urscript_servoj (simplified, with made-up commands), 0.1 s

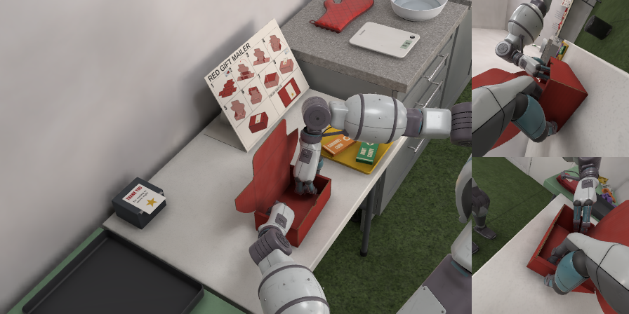R joints 40 25 -35 91 55 -88 -59, 610 -122 32, 1 -25 -97, -4 97 -25, 4, tips 21 44 153, 33 68 154, 6 69 153. L joints 30 41 -44 100 78 -27 -79, 634 88 42, 58 -22 -78, -5 95 -30, 20, tips 20 -38 152, 30 -76 154, 6 -81 156. Torso joints 541. Base. Camera 22 941 1338, 46 -56 -69, -81 -58 -8
right: servoj([0.6901, 0.4420, -0.6103, 1.5931, 0.9561, -1.5283, -1.0307])
right: rq_move(247)
right: set_thumb([0.021, 0.044, 0.153])
right: set_index([0.033, 0.068, 0.154])
right: set_middle([0.006, 0.069, 0.153])
left: servoj([0.5265, 0.7179, -0.7625, 1.7454, 1.3591, -0.4690, -1.3714])
left: rq_move(212)
left: set_thumb([0.020, -0.038, 0.152])
left: set_index([0.030, -0.076, 0.154])
left: set_middle([0.006, -0.081, 0.156])
set_torso([0.541])
set_base([0.000, 0.000, 0.0000])

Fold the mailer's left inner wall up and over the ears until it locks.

right: servoj([0.6909, 0.4426, -0.6153, 1.5891, 0.9490, -1.5299, -1.0317])
right: rq_move(255)
right: set_thumb([0.024, 0.080, 0.137])
right: set_index([0.029, 0.053, 0.148])
right: set_middle([0.006, 0.061, 0.150])
left: servoj([0.5947, 0.6996, -0.8005, 1.7777, 1.0631, -0.6368, -1.0990])
left: set_index([0.030, -0.075, 0.154])
set_base([0.000, 0.000, -0.0003])
